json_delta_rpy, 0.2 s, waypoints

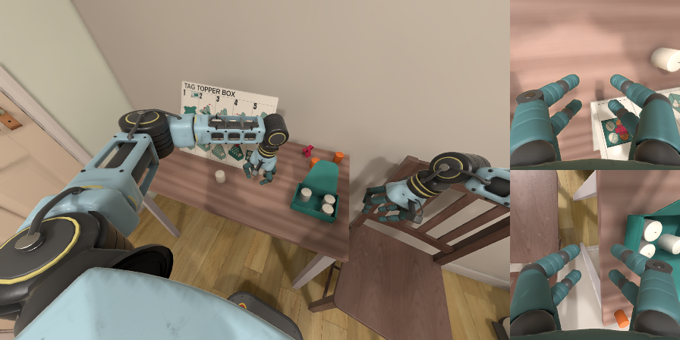R 527 -172 91, -2 26 -97, -7 96 26, 36, tips 19 -26 131, 19 26 131, -19 26 131, -19 -26 131. L 492 218 80, -1 22 -97, -5 97 22, 36, tips 19 26 131, 19 -26 131, -19 -25 131, -19 26 131. Base. Head 27 48. Camera 124 36 567, 59 31 -74, 46 -89 0

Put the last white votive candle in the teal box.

{"right": {"position": {"x": 0.4, "y": -0.5, "z": 0.2}, "rotation": {"roll": 0.1, "pitch": -0.4, "yaw": -0.2}, "thumb": {"thumb_x": 0.0, "thumb_y": 0.0, "thumb_z": -0.1}, "index": {"index_x": 0.0, "index_y": -0.2, "index_z": 0.0}, "middle": {"middle_x": 0.0, "middle_y": 0.1, "middle_z": -0.1}, "ring": {"ring_x": 0.0, "ring_y": -0.5, "ring_z": -0.2}}, "left": {"position": {"x": -24.1, "y": 111.4, "z": 0.0}, "rotation": {"roll": 0.3, "pitch": 0.4, "yaw": 0.1}, "thumb": {"thumb_x": 0.0, "thumb_y": -0.7, "thumb_z": 0.0}, "index": {"index_x": 0.0, "index_y": -0.2, "index_z": 0.0}, "middle": {"middle_x": 0.0, "middle_y": 0.0, "middle_z": -0.1}, "ring": {"ring_x": 0.0, "ring_y": 0.2, "ring_z": 0.0}}, "base": {"forward": -0.3, "left": 0.2, "turn_left": 0.0}}
